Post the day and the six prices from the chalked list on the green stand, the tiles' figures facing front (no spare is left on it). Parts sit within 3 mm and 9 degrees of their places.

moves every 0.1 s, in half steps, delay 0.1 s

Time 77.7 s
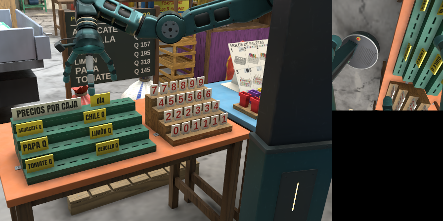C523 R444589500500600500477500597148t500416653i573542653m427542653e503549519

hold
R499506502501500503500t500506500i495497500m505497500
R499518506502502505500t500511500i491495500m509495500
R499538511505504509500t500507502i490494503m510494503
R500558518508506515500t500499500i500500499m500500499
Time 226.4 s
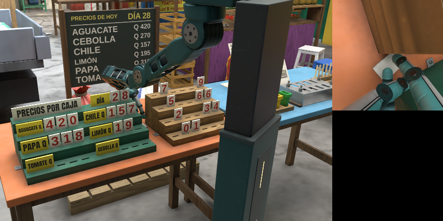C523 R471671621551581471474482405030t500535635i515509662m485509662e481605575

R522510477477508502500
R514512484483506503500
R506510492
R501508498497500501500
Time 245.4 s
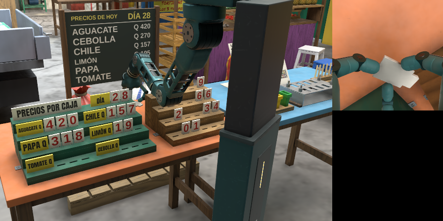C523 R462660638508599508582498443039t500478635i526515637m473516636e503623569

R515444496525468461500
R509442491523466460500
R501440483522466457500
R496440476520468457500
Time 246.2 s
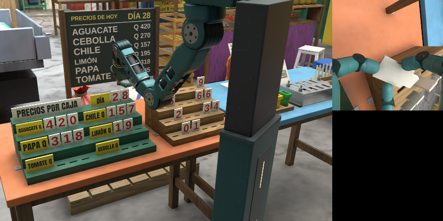C523 R464634632546571553588458480039t500478635i526515637m473516636e492623560

R484440450519470454500
R484442448519472454500
R484446450519474454500
R485450453519474454500
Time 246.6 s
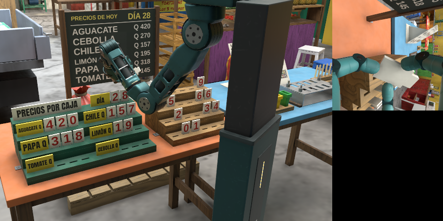C523 R461620622552545573572432490039t500478635i526515637m473516636e487624551

R487456456519474454500
R486460458519474454500
R485466457519474451500
R483472457519474451500
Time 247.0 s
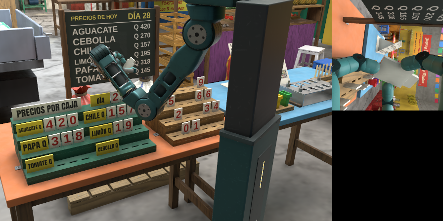C523 R457609613546516587547412491039t500478635i526515637m473515636e487626542

R480478458517476450500
R477482456515476450500
R475488455513476449500
R474492452511478448500
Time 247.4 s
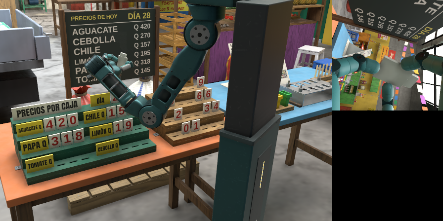C523 R452603603529491595514402486039t500478635i526515637m473515636e490629534

R473496450511478448500
R473502450511478448500
R473504450512480446500
R476506449511482443500
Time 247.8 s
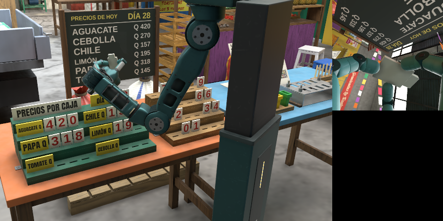C523 R446602593506476597478405478039t500478635i526515637m473515636e495632528

R476510449511484443500
R476512449512484446500
R477512450512486446500
R479514450513488444500
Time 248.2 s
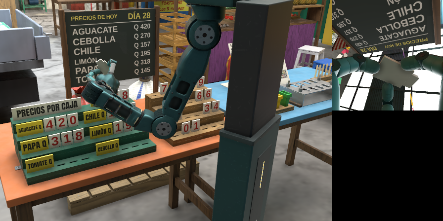C523 R439604581481471594445424466039t500478635i526515637m473516637e500634524

R482516454516490443500
R484518455516490443500
R484520455516492443500
R486522456516496443500
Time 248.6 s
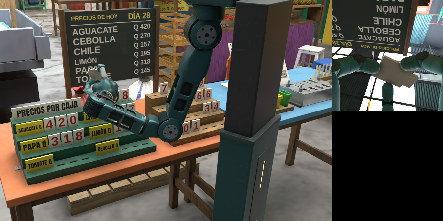C523 R435607571462474589423457454039t500478635i526515637m473516637e505636521

R483522457517496444500
R482524458517498444500
R480526458519498445500
R481528456519498445500
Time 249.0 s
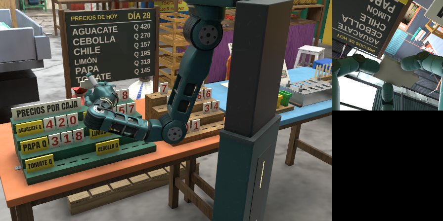C523 R431612561450483585414498449039t500478635i526515637m473516637e507636520

R479530455520500443500
R479532455521500446500
R477534454521500446500
R478534452524502445500
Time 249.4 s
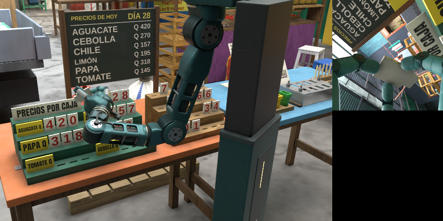C523 R426619551444493583423541452039t500478635i526515637m473516637e506636517

R481532451526502446500
R481532451526502446500
R481532451527502447500
R484532450528502449500
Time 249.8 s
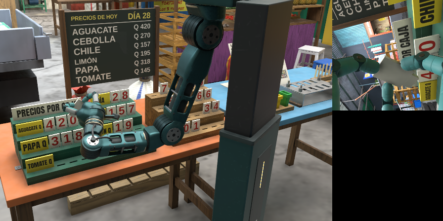C523 R421626541445501583446576464039t500478635i526515637m473516637e504634514

R485530447530504450500
R487528448532504451500
R489522453529502458500
R492518461524502467500
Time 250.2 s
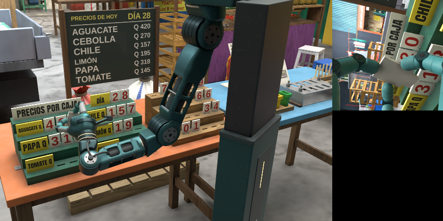C523 R418633529449502586479597485039t500478635i526515637m473516637e500632509

R495512473518502475500
R497508483512500484500
hold
hold
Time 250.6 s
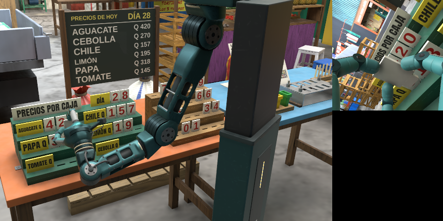C523 R417636523450500587499600500039t500478635i526515637m473516637e498631506

R500500500
hold
hold
R500508500e500510500
R500524500e500524500
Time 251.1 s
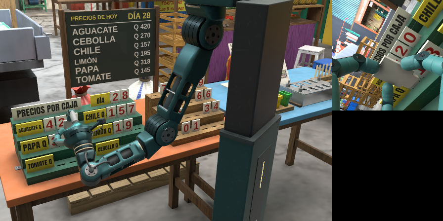C523 R417636523450500586499600500039t500478635i526515637m473516637e498631506

R500538500e500536500
R500550500e496540498
R500552500e496542498
R500546500e498542499
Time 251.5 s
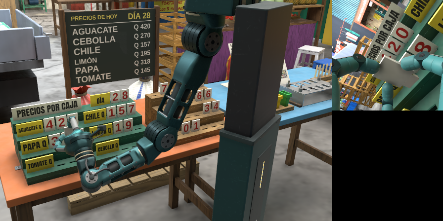C523 R417644523450500586499600500039t500478635i526515637m473516637e498638506

R500540500e500542500
R500540500e500542500
R500542500e502542501
R500534500e504544502
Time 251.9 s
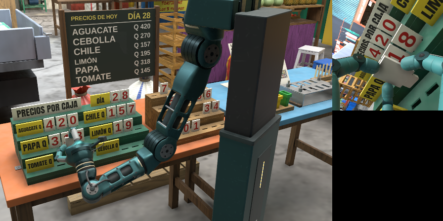C523 R417654523450500586499600500039t500478635i526515637m473516637e497647505

R500520500e505536504
hold
hold
hold
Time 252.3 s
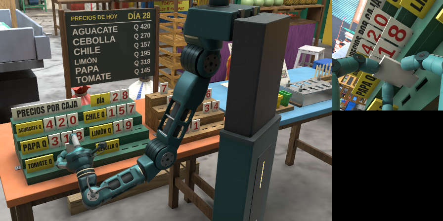C523 R417658523450500586499600500039t500478635i526515637m473516637e498654506

hold
hold
R502504501498498499500
R504506502499494497500
R504512502
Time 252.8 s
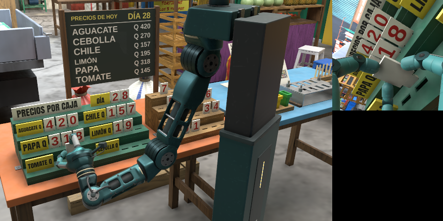C523 R417659523449500586499600499039t500478635i526515637m473516637e499654506

R502518501500498500500
R500520500
R500520500
R500514500
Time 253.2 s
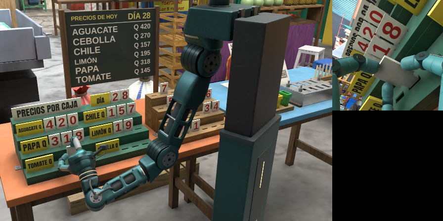C523 R417662523447501585500600499039t500478635i526515637m473516637e499654506

R500508500
hold
hold
hold
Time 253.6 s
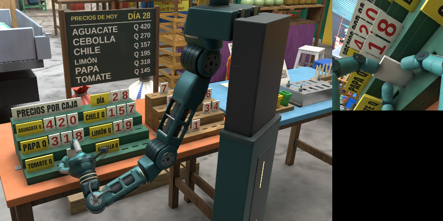C523 R417664523447501585500600499039t500478635i526515637m473516637e498653506

Rt500499500i496498498
Rt500494503i499499501m501499501
Rt500490504i503502503m498501503
Rt500489505i504502504m496502504
hold
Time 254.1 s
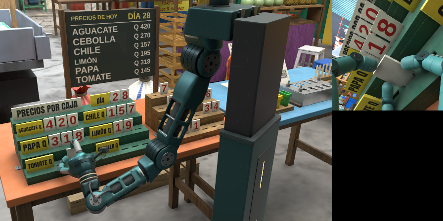C523 R417664523447501585500600499043t500472638i527515638m473516638e498653506

Ri502501501
Rt500499500
Ri501501500
hold
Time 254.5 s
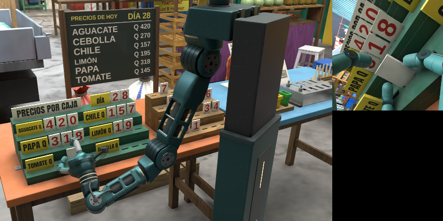C523 R417664523447501585500600499053t500465641i530517641m470518641e498653506

R501500498
R502500496i501501500
R502500496
R504498495
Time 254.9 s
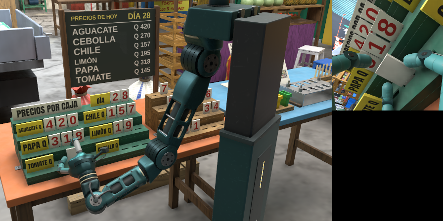C523 R418664522447501585500600499054t500465640i531518641m470518641e498653506

R505496494
R509492486
R516490476
R522492468i499500500
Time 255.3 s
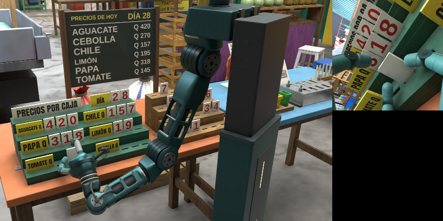C523 R419663520447501585500600499054t500465640i531518641m470518641e499654505

R524492463
R519492469
hold
hold
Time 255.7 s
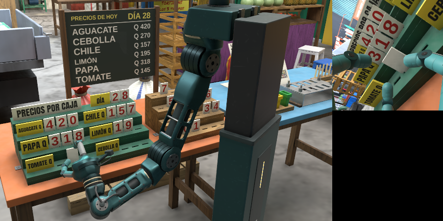C523 R423661513447501585500600499053t500465640i531518641m470518641e501654503

R499500502
hold
R500498500
R500492500e500492500
R500482500e500480500
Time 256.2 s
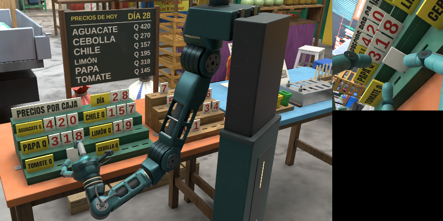C523 R423661513447501585500600499053t500465640i530518641m470518641e501654503

R500470500e500468500
R500462500e500462500
R500454500e502460501
R500448500e505460504
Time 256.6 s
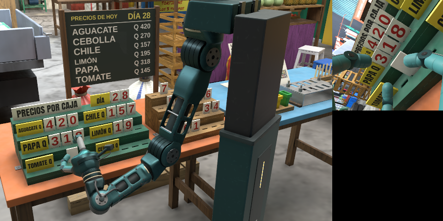C523 R423655513447501585500600499053t500465640i530518641m470518641e501648503

R502450501e503460504
R502456501e502458501
R500460500e500458500
R500458500e500458500
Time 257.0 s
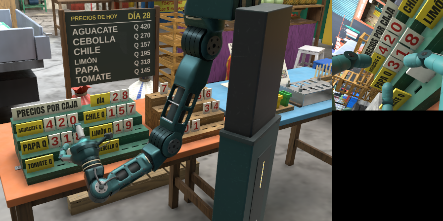C523 R423644513447501585500600499053t500465640i530518641m470518641e502639503

R500456500e500458500
R500460500e500458500
R500462500e498458499
R500460500e500458500
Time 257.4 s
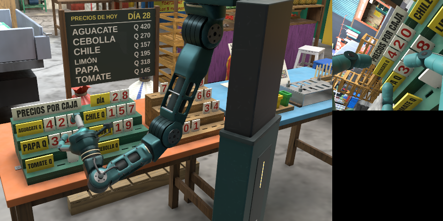C523 R423635513447501585500600499053t500465640i530518641m470518641e502630503

R500456500e500458500
R502458501e500458500
R502460501e500458500
R500458500e500458500
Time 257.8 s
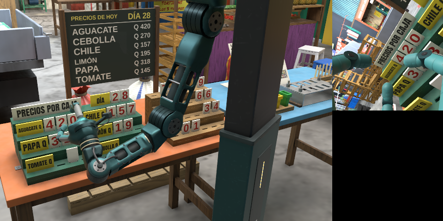C523 R423626513447501585500600499053t500465640i530518641m470518641e502621503

R500458500e500458500
R499458502e498458499
R499458502e500458500
R500458500e500458500
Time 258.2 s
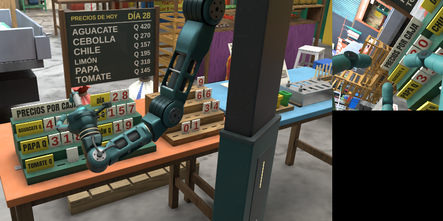C523 R423617513447501585500600499053t500465640i530518641m470518641e502612503

R500460500e498458499
R500460500e500458500
R500458500e500458500
R500462500e498458499
